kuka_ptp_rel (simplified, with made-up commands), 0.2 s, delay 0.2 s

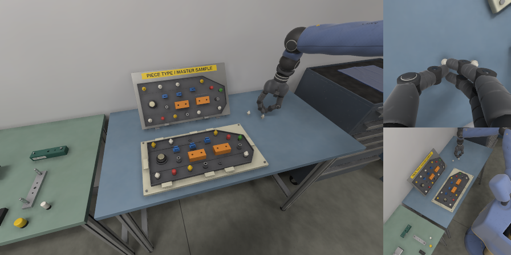R joints 113 47 -124 88 -68 18 67, 853 -426 47, 4 8 -100, 45 89 9, 0, tips 0 -8 175, 15 7 176, -15 7 177. Torso joints 638. Head -2 43. Camera 140 -9 593, 73 -2 -68, -3 -100 0

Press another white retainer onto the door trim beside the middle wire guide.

PTP_REL {A1 0.28, A2 0.28, A3 0.16, A4 0.64, A5 -0.27, A6 -0.12, A7 0.29}
GRIP(7.5)
SET_thumb({thumb_x 0.0, thumb_y -11.2, thumb_z 1.7})
SET_index({index_x 0.0, index_y 9.1, index_z 0.4})
SET_middle({middle_x 0.0, middle_y 8.1, middle_z 1.0})
